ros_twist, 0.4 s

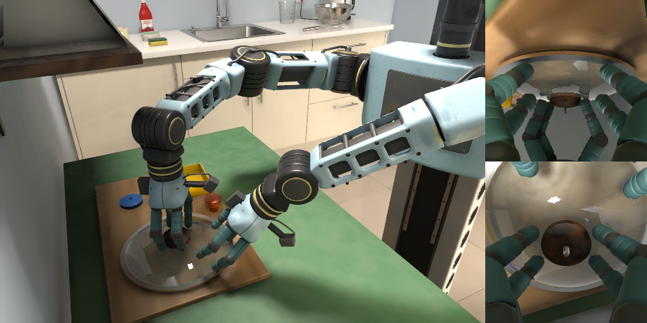R 617 -229 59, 0 0 -100, 72 69 0, 51, tips 18 -34 131, 19 33 131, -19 33 131, -19 -33 131. L 572 -157 48, 35 -55 -76, 84 54 0, 64, tips 18 41 131, 19 -40 131, -19 -42 131, -19 41 131. Base. Camera 884 266 512, -59 -65 -48, -73 68 -2

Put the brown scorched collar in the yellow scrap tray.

right_twist: {linear: {x: -0.002, y: 0.001, z: -0.003}, angular: {x: 0.00, y: 0.00, z: 0.00}}
right_gripper: {position: 0.045}
right_thumb: {thumb_x: 0.000, thumb_y: 0.013, thumb_z: 0.000}
right_index: {index_x: 0.000, index_y: -0.013, index_z: 0.000}
right_middle: {middle_x: 0.000, middle_y: -0.013, middle_z: 0.000}
right_ring: {ring_x: 0.000, ring_y: 0.013, ring_z: 0.000}
left_twist: {linear: {x: 0.000, y: 0.000, z: 0.000}, angular: {x: 0.00, y: 0.00, z: 0.00}}
left_gripper: {position: 0.068}
left_thumb: {thumb_x: 0.000, thumb_y: 0.000, thumb_z: 0.000}
left_index: {index_x: 0.000, index_y: 0.000, index_z: 0.000}
left_middle: {middle_x: 0.000, middle_y: 0.000, middle_z: 0.000}
left_ring: {ring_x: 0.000, ring_y: 0.000, ring_z: 0.000}
cmd_vel: {linear: {x: 0.000, y: 0.000}, angular: {z: 0.000}}
